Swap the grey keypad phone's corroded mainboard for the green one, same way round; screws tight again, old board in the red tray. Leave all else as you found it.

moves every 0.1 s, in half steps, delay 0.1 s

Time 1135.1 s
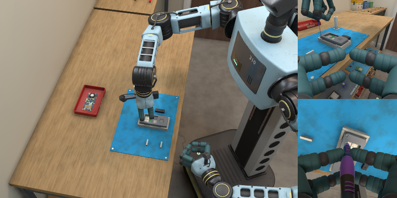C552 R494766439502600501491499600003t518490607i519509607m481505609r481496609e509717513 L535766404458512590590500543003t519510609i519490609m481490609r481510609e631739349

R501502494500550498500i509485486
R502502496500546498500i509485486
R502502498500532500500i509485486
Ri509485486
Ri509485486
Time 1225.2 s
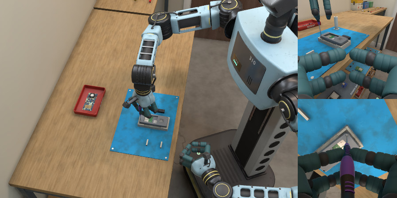C552 R493766441501600502436499577003t518490607i519509607m481505609r481496609e509719515 L535766404458512590590500543003t519510609i519490609m481490609r481510609e631739348

R506502497502542500500i509485486
R506502495502546500500i509485486
R504502496500548500500i509485486
R504502496500548500500i509485486
R504502496500548500500i509485486
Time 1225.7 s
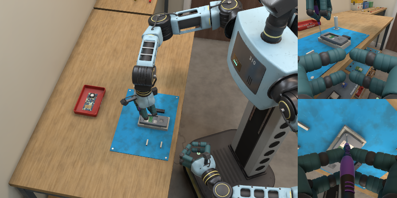C552 R493766440502600502462498592003t518490607i519509607m481505609r481496609e509719513 L535766404458512590590500543003t519510609i519490609m481490609r481510609e631739348

R504502496500548498500i509485486
R503502494500548498500i509485486
R503502494500548500500i509485486
R501502494500548500500i509485486
R501502494500548500500i509485486
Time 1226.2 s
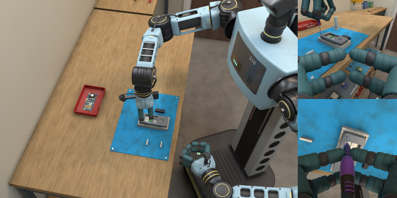C552 R494766439502600502494498600003t518490607i519509607m481505609r481496609e510720512 L535766404458512590590500543003t519510609i519490609m481490609r481510609e631739348

R499502494500548500500i509485486
R500502496500544500500i509485486
R500502498498532500500i509485486
Ri509485486
Ri509485486
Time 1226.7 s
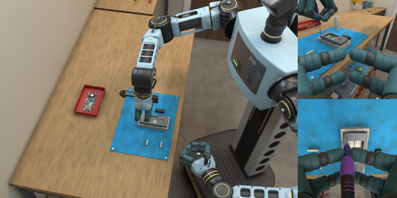C552 R494766438503600501520499598003t518490607i519509607m481505609r481496609e510721511 L535766404458512590590500543003t519510609i519490609m481490609r481510609e631739348

Ri509485486
Ri509485486
Ri509485486
Ri509485486
Ri509485486
R500502502500508498500i509485486
R500502498500520500500i509485486
R500502496500534500500i509485486
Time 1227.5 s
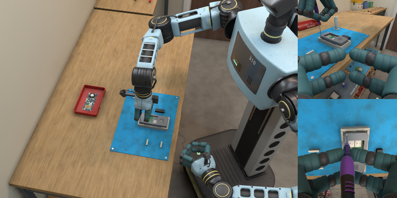C552 R494766437503600501523499597003t518490607i519509607m481505609r481496609e510721511 L535766404458512590590500543003t519510609i519490609m481490609r481510609e631739348

R499502494500542500500i509485486
R500502496500546500500i509485486
R498502496500548500500i509485486
R498502496500548500500i509485486
R496502496500548498500i509485486
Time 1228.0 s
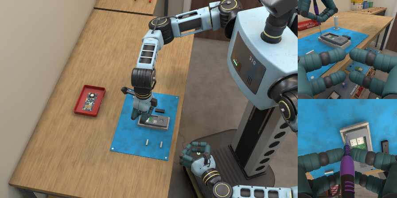C552 R493766436503600500550499587003t518490607i519509607m481505609r481496609e510721510 L535766404458512590590500543003t519510609i519490609m481490609r481510609e631739348

R496502496498548498500i509485486
R496502496498548500500i509485486
R496502496498548500500i509485486
R496502496500548500500i509485486
R494502497500548500500i509485486
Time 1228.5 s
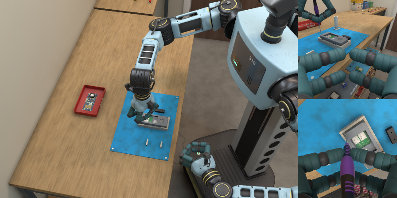C552 R492766435503600499575499566003t518490607i519509607m481505609r481496609e510722509 L535766404458512590590500543003t519510609i519490609m481490609r481510609e631739348

R494502499500548500500i509485486
R496502498500542500500i509485486
Ri509485486
R500502500498514500500i509485486
Ri509485486
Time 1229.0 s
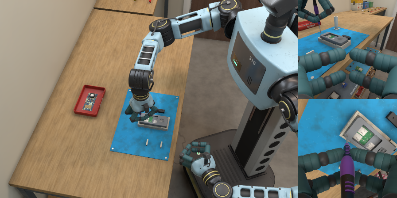C552 R491766434502600499590499543003t518490607i519509607m481505609r481496609e511722508 L535766404458512590590500543003t519510609i519490609m481490609r481510609e631739348

Ri509485486
Ri509485486
Ri509485486
Ri509485486
Ri509485486
Ri509485486
Ri509485486
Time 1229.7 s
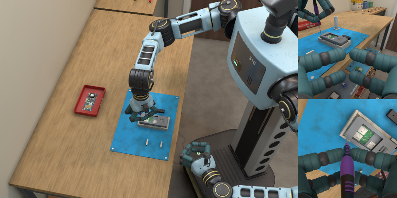C552 R491766434502600498591499541003t518490607i519509607m481505609r481496609e511722508 L535766404458512590590500543003t519510609i519490609m481490609r481510609e631739348

Ri509485486
Ri509485486
R500502502500506500500i509485486
R498502502500518500500i509485486
R496502500500532500500i509485486
R494502501500542500500i509485486
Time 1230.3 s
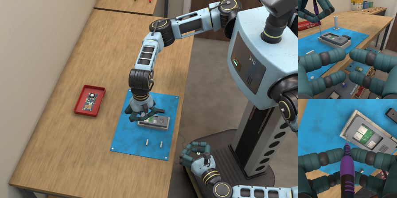C552 R491766434502600498594499534003t518490607i519509607m481505609r481496609e511722508 L535766404458512590590500543003t519510609i519490609m481490609r481510609e631739348

R494502501498546500500i509485486
R492502501498548500500i509485486
R492502501498548500500i509485486
R492502503500548500500i509485486
R492502503500548500500i509485486
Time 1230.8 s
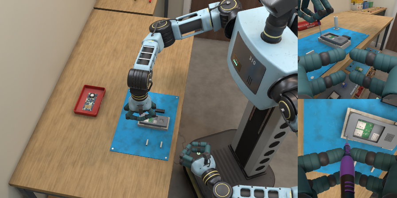C552 R489766434501600497600499502003t518490607i519509607m481505609r481496609e511723508 L535766404458512590590500543003t519510609i519490609m481490609r481510609e631739348

R494502503500548500500i509485486
R494502503498548500500i509485486
R494502505498548500500i509485486e504514498
R492502505498548500500i509485486
R492502505500548500500i509485486
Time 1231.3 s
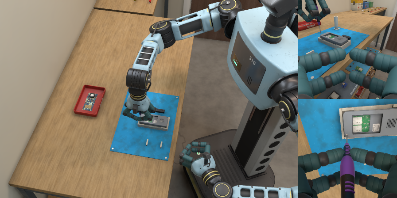C552 R488766434500600497595499470003t518490607i519509607m481505609r481496609e511725507 L535766404458512590590500543003t519510609i519490609m481490609r481510609e631739348

R494502505500542500500i509485486
R496502504500530500500i509485486
Ri509485486
Ri509485486
Ri509485486
